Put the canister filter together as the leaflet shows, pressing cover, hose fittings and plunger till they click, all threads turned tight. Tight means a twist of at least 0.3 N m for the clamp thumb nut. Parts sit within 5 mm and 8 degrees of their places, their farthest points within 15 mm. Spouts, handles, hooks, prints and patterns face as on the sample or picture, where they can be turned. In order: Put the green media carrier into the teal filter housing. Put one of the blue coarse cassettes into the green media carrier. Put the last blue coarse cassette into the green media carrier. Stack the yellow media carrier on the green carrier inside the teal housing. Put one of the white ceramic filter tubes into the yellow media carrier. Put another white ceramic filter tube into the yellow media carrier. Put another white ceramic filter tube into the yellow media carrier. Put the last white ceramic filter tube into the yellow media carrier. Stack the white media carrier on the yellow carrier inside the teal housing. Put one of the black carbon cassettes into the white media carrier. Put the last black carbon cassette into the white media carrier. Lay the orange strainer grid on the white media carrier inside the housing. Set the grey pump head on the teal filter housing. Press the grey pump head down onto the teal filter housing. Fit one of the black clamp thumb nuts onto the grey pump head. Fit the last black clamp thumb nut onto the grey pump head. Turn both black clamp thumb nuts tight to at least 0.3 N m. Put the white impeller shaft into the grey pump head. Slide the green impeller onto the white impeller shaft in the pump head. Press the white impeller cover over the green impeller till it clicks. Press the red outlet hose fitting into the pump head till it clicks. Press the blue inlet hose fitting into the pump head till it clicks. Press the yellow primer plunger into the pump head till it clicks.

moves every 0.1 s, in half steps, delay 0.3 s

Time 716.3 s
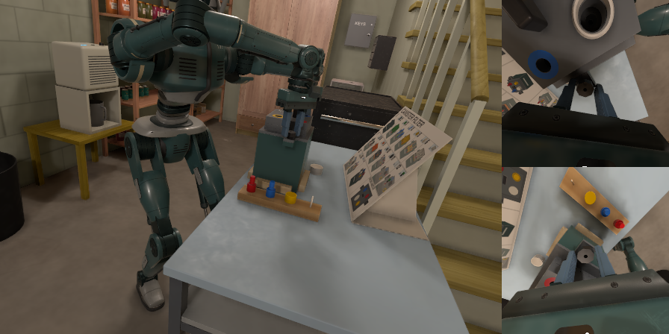C523 R532559458500600501419500442035e460494437 L549559510500600500444500583035e563522582

L500500500500476500500
hold
hold
hold
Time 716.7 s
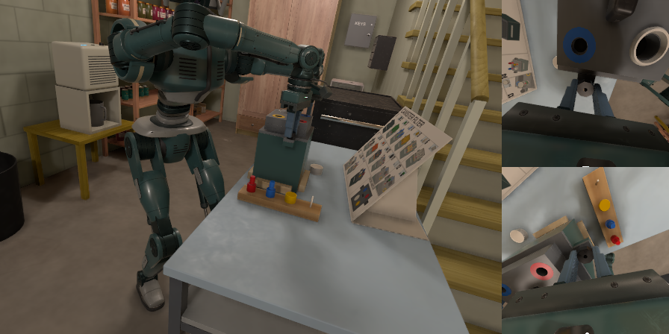C523 R532559458500600500449500414028e460496436 L549559510501600500407501537028e563523582

R500500500500534500500e500488506 L500500500500546500500
R500500500500568500500 L500500500500590500500e500498500
R500500500500580500500 L498500499500604500500
R500500500500580500500 L498500499500604500500
R500500500500580500500 L498500499500606500500
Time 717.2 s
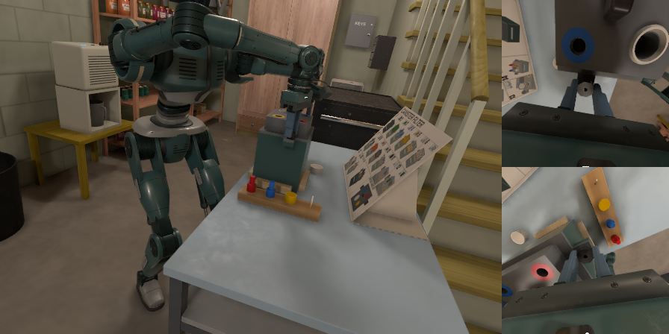C523 R532559458500600500442500419027e460495437 L549559510501600500412501547027e563523582

R500500500500580500500 L498500499500608500500
R500500500500580500500 L498500499500608500500e500496500
R500500500500576500500 L497500501500602500500
R500500500500556500500 L497500501500582500500
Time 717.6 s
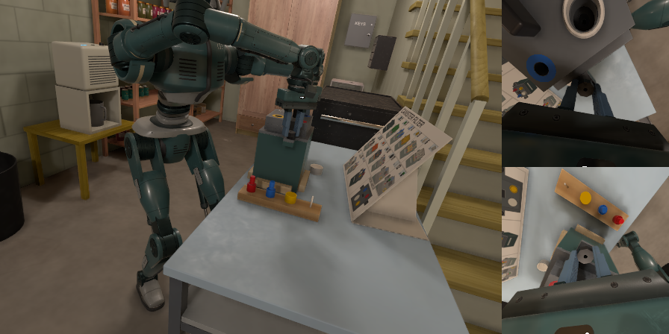C523 R532559457500600500409500459027e460493438 L549559510501600500462501592027e563523583

R502500501500534500500 L497500501502558501500
R502500501500518500500 L497500501502532501500
hold
hold
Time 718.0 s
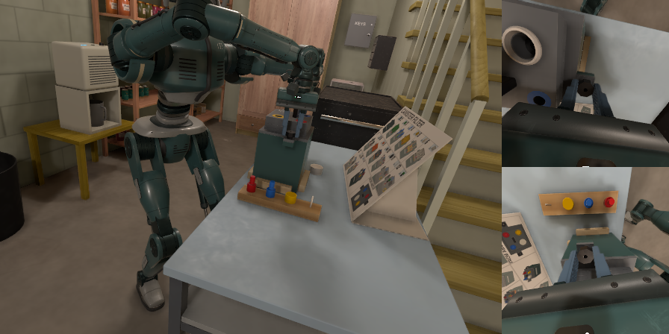C523 R532559457500600500401500516028e460490440 L549559510500600499541500591027e563523583

R502500501500502500510 L498500499500504500510
R502500501500502500509 L498500499500504500509
hold
hold
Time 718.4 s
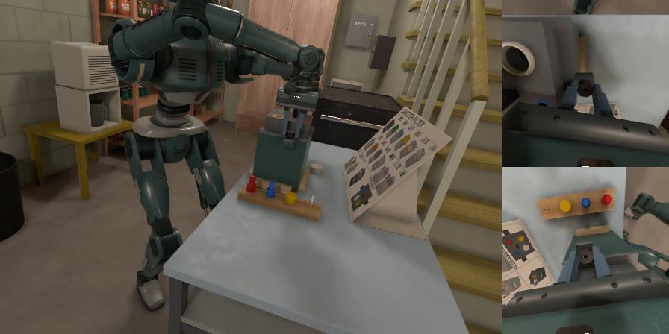C523 R532559457499600500403499523028e460490440 L549559510500600500552500586028e563523582

hold
hold
hold
hold
R498482499 L500484500
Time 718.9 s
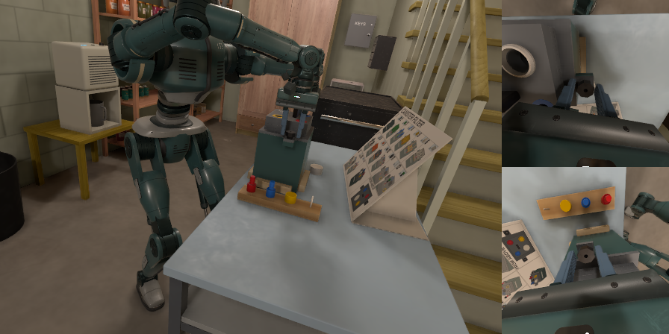C523 R532559458499600500403499524037e461490440 L549559510500600500553500585037e563523582

R498466495 L500466500498498499500
R496468469501502498500 L502446501489494500500
R494482439500506500500 L503436499478486503500
R492490413500510500500 L504432495466480505500
R491494399500514500481 L506434496462476506500
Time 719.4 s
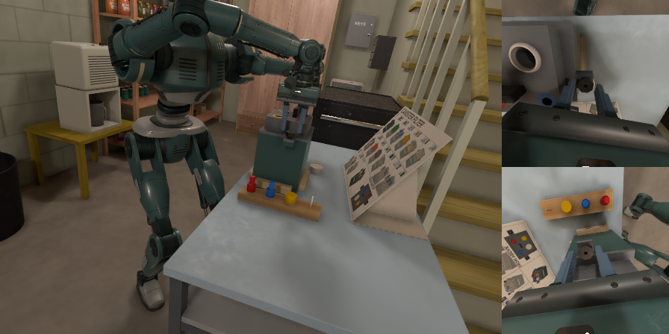C523 R531555457500600500403500524037e460488440 L549554510500600498552501585037e563522582

R487496396500516500500 L508436496464476507500
R487498404500518500500 L508442496468482508500
R490498426500514500500 L508454496477488507500
R491500452498510499500 L505468498488492504500
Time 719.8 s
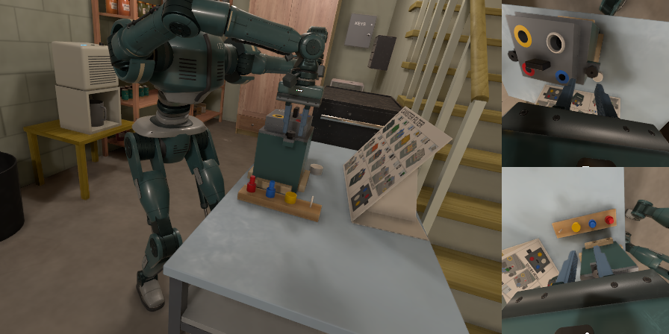C523 R530553437500600500405500532027e456489435 L550539510499596473538525589037e560519591

R495502477498506499500 L503484499
L500496500498500499500
hold
L500502500500500500500
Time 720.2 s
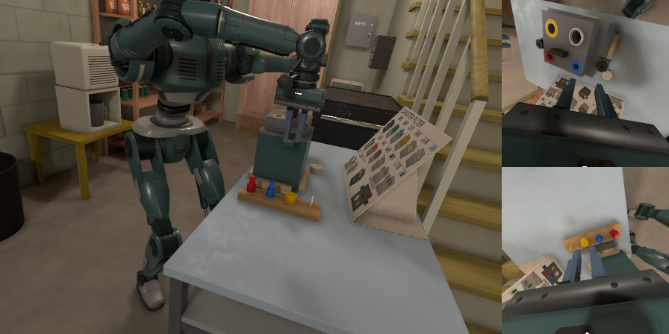C523 R527552423500600500409500541018e453492431 L551531509498591460529539587037e557517597

L500500500
hold
B499502504
B497507518
B494513536
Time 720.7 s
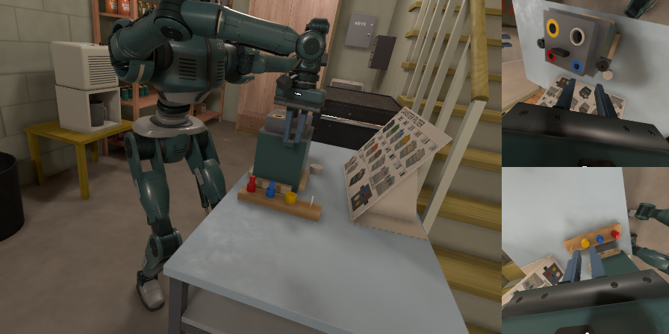C523 R527553423500600500409500541018e453492430 L551530509498591459529540587037e557517598

B491518551
B489522559
B489522559
B491519553
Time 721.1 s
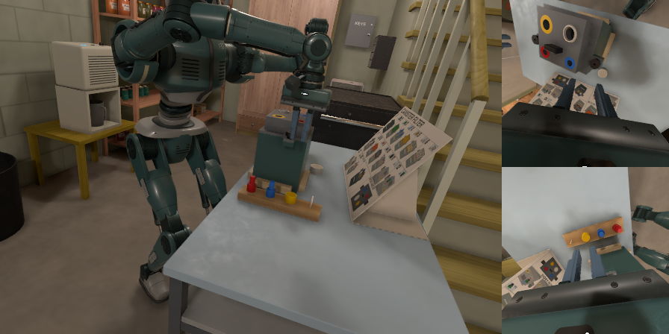C523 R534553430500600500407500536018e459492434 L553530518500591459525539589037e554517607

B494514540
B496508522
hold
hold
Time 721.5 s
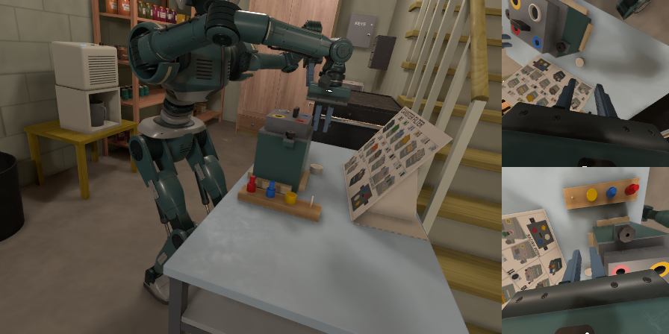C523 R554552459500600500402500520018e480492449 L557530548507591459509540591037e543517635

L501500498
hold
hold
hold
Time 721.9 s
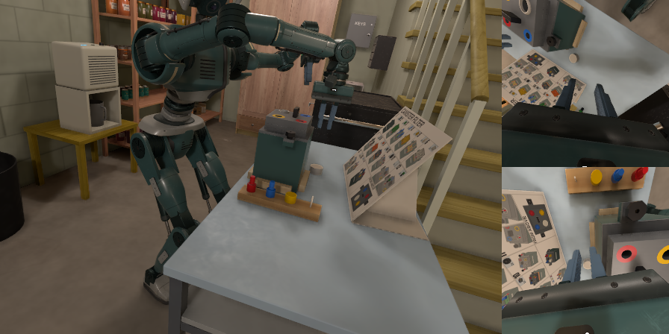C523 R557552465500600500401500516018e484492453 L557530555509591460505540592037e539517642

hold
R496514486500504500500
R493530470500508500500
R491552452500512500500
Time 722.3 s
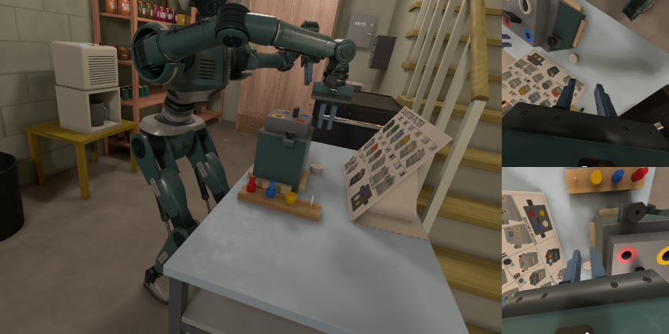C523 R557552465500600500401500516018e483492453 L557530555509591460505540592037e540517641

R489566439500518500500
R487574434500526500500
R488574432500530500500
R488574430500530500500
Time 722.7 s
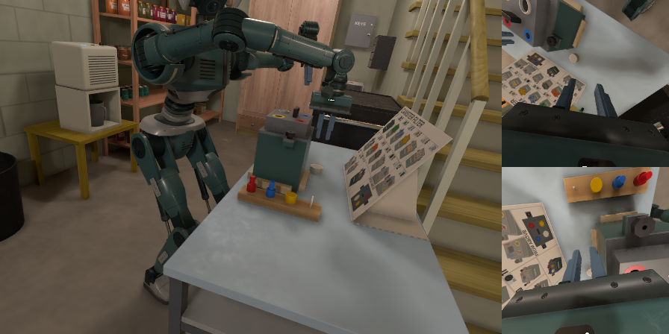C523 R556561458500600500403500523018e482495449 L557530555509591460505540592037e540517641

R486570430500528500500
R486566432500524500500
R489558435500520500500
R492544451499512502500
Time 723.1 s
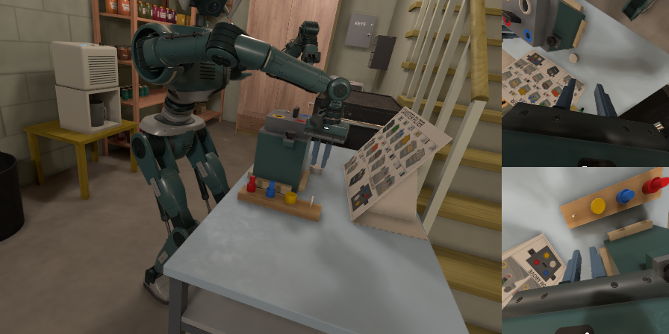C523 R553577442500600500410500544018e480503443 L557530555509591460505540592037e540517641

R494528468500506500500
R496514486
R499504496
hold
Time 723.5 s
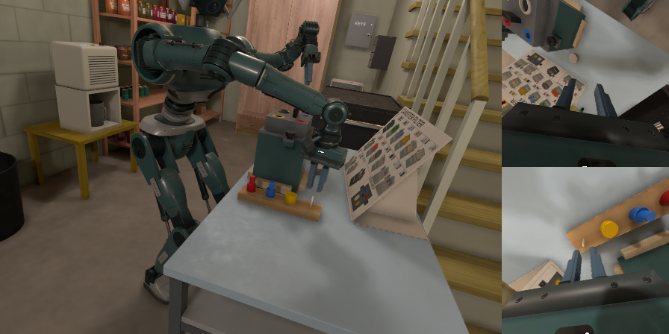C523 R551588430499600501416499555018e480512441 L558530555509591460505540592037e540517641

hold
R500512500
R500524500
R500526500
R500520500
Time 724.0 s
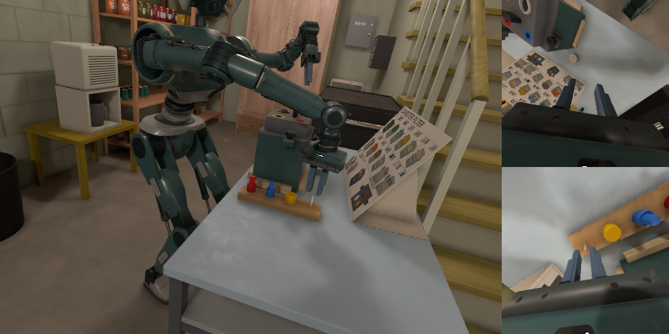C523 R551590429500600501417499555018e480514440 L558530555509591460505540592037e540517641

R499512502
hold
hold
R500498500498502499483
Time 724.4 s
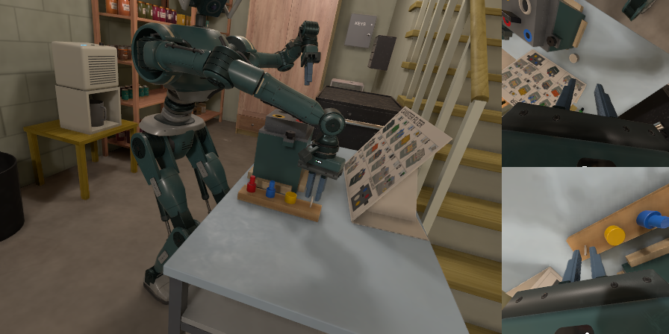C523 R551594429500600501417499555018e480517441 L557530555509591460505540592037e540517641

hold
R500500500500500500500
hold
hold
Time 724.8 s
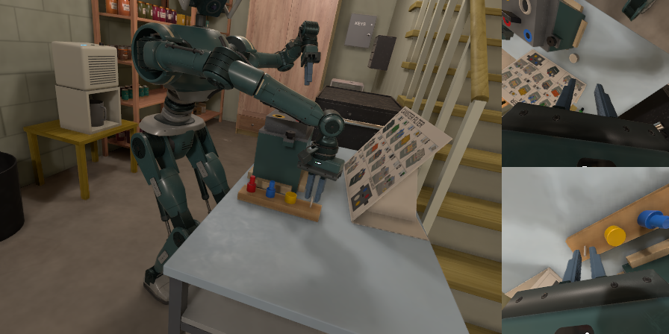C523 R551595429500600500417500556013e480517441 L557530555509591460505540592037e540517641

hold
R500484500
R500462500
R500434500
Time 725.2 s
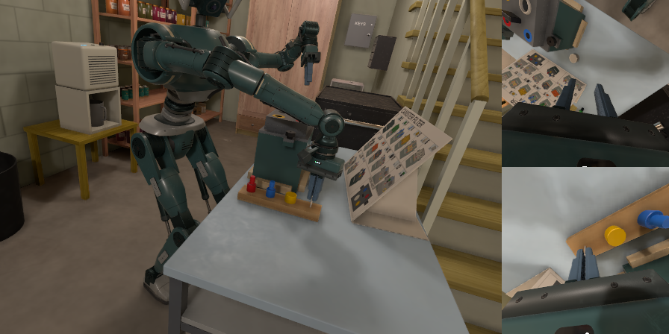C523 R551595429500600500417500556004e480517441 L557530555509591460505540592037e540517641

R499416502500498500500
R497404508499486502500
R494398513499474502500
R490396518500466500500
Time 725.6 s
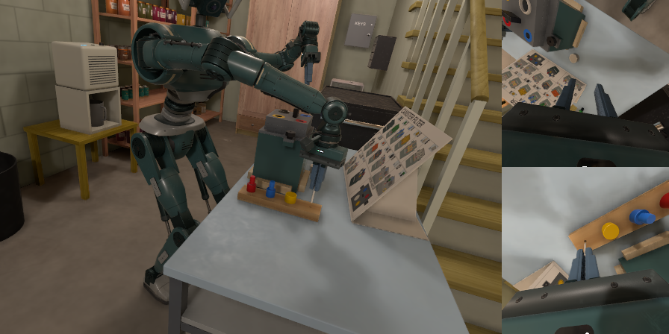C523 R551584429500600500417500555004e479512440 L557530555509591460505540592037e540517641

R487400525502460501500
R484408535502456501500e478444503
R479416543500452500500
R474426550500450500500
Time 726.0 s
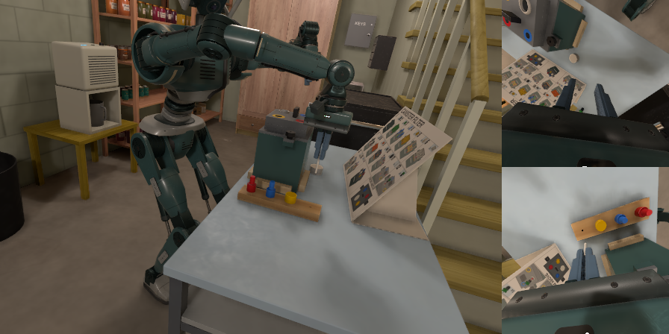C523 R549562432500600500407500537004e475500439 L557530555509591460505540592037e540517641

R470436557500448500500
R468448563500446500500
R466458569499444502500
R464468574501444503500
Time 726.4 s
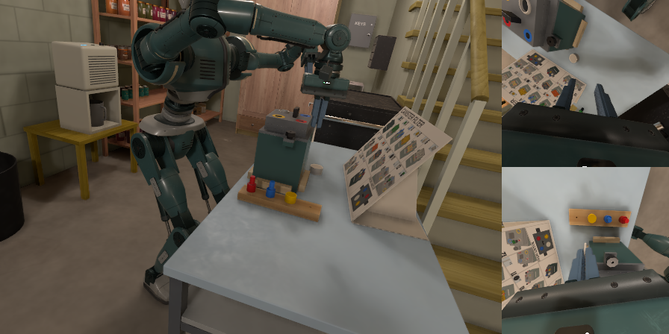C523 R544544442500600500400500501004e470488439 L557530555509591460505540592037e540517641

R464476579502446501500
R465482583500448500500
R467484590500450500500
R474492595502454501500
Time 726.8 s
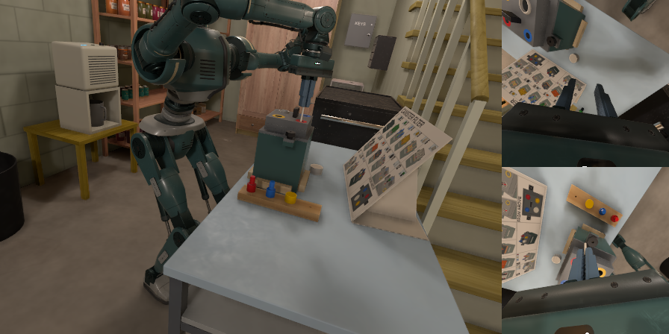C523 R536536458500600500409500459004e464482438 L558530555509591460505540592037e540517641

R483500598502458501500
R494508597500464500500
R502514592500470500500e537492540
R505514570502480501500
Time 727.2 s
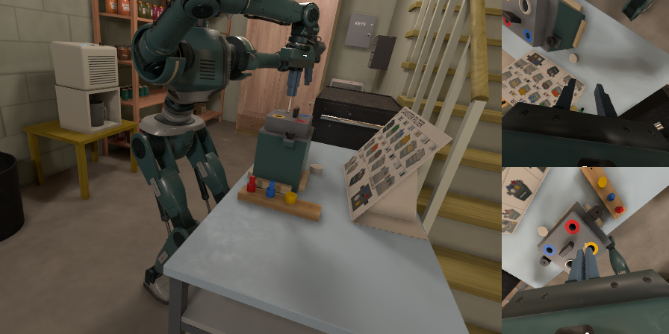C523 R529533478500600500430500429004e463478440 L557530555509591460505540592037e540517641

R503510546502490501500
R501504522500496500500
R500500506
hold
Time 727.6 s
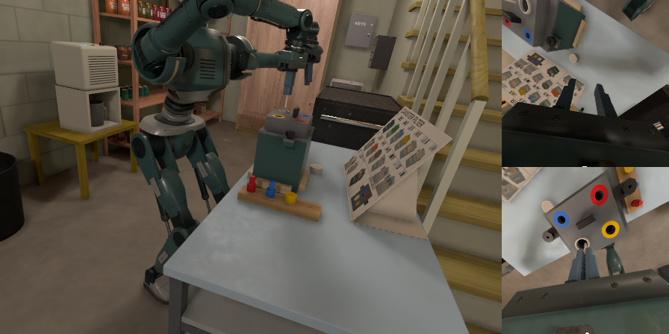C523 R530536495500600500445500417004e471477448 L557530555509591460505540592037e540517641

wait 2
R501522498
R501542498502500501500
R501546498
R501536498
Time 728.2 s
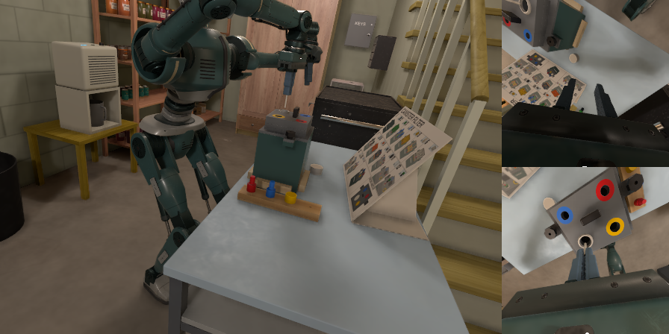C523 R530536497500600499446499416004e472477449 L557530555509591460505540592037e539517641

R500530500
R500526500
R500524500
R500522500
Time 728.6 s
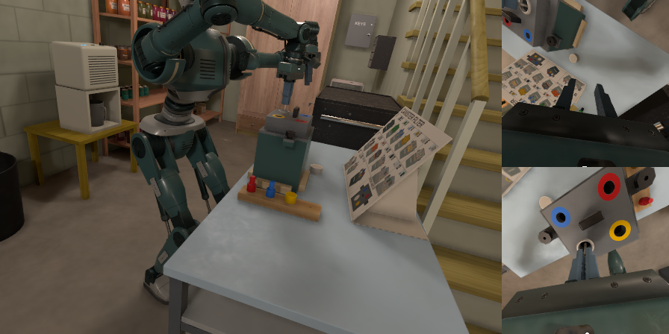C523 R530545496500600500446500416004e473481448 L558530555509591460505540592037e539517641

R500518500
hold
hold
hold
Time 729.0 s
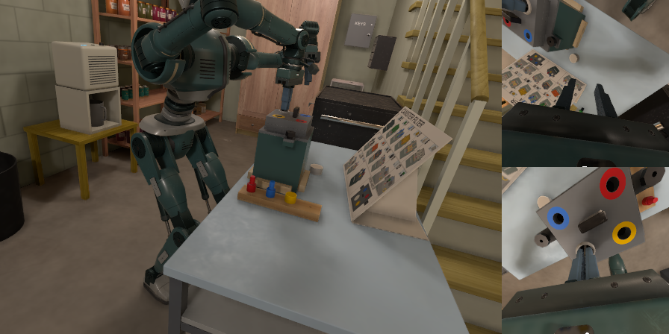C523 R530548497500600500446500416004e474482447 L557530555509591460505540592037e539517641

R500508500
R500502500500500500510
R500502500500500500509
hold
R500498500
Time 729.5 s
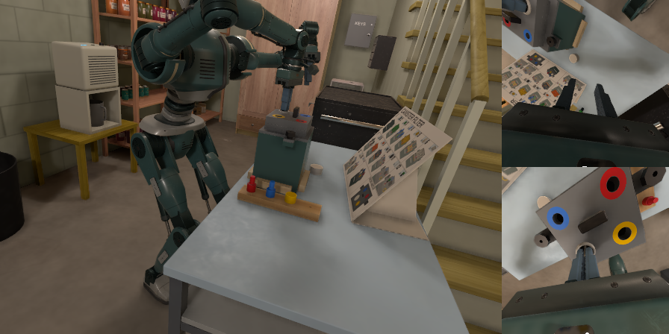C523 R530549497500600500446500416004e474482447 L557530555509591460505540592037e539517642

hold
hold
R500482500 L502504518499494502505
R497466497 L505508540501486504500
R481466481500502500500 L507514564502478507500
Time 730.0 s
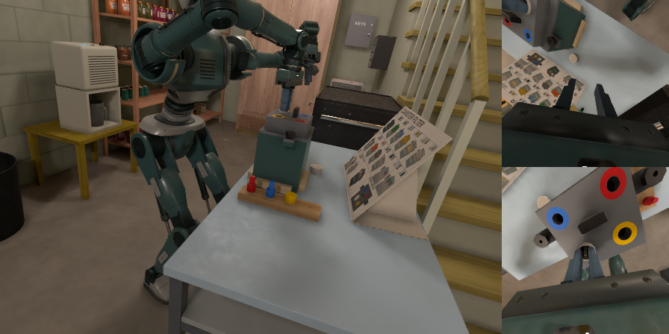C523 R530549497500600500446500416013e474482447 L557530555509591460505540592037e540517641

R463474460500504500500 L510522582501472509500
R446480441500508500500 L511526591500466511500
R435482431500514500500 L511528591500462513500
R433482426500518500500e415490447 L512528589500460513500
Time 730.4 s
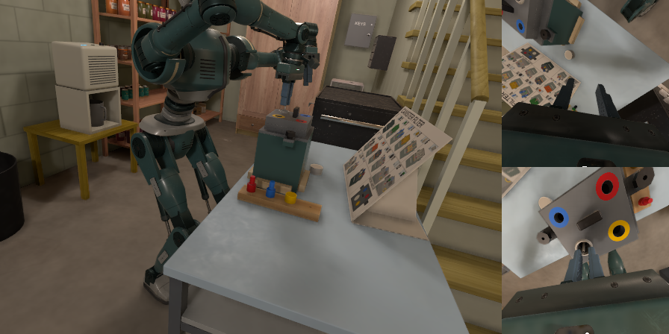C523 R528544495500600500445500416013e472480446 L559532563510592461495539592042e532516648

R433482426499520502500e413494453 L514526587502460511500e424490529
R433484426499524502500e413502457 L518522582502458511500e440494519
R433484426499526502500e412508461 L520518570500460511500
R432484428499528502500e408512466 L518512553499470508500
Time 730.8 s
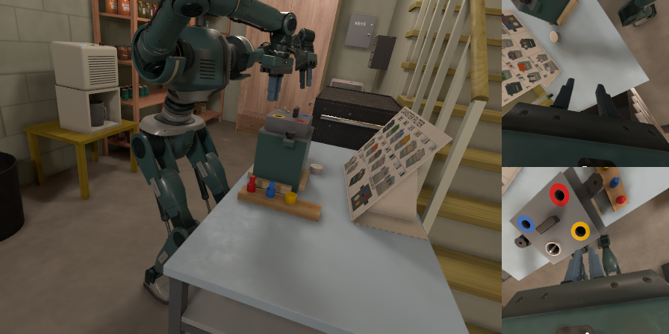C523 R517540483501600500439501421013e456478434 L561538580511592463470538587042e512512659

R431486430499528502500e409516470 L513506534501480504500
R429488429499524502500e407524474 L507502515
R427490430499522502500e408530479
R427490430499520502500e410538484 L500500500500500500500
